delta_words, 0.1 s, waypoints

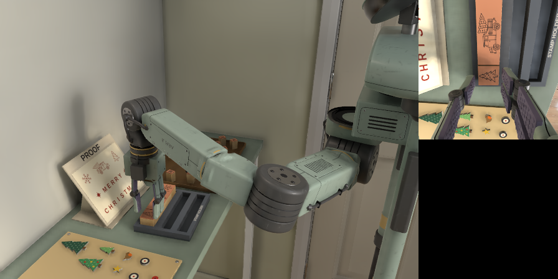R -149 570 835, 0 100 0, 96 0 -26, 42. Base. Camera 633, 0 42 91, 100 0 0

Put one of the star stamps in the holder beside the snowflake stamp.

R up 10 away 9 tipaway 0 close 14 B500500500
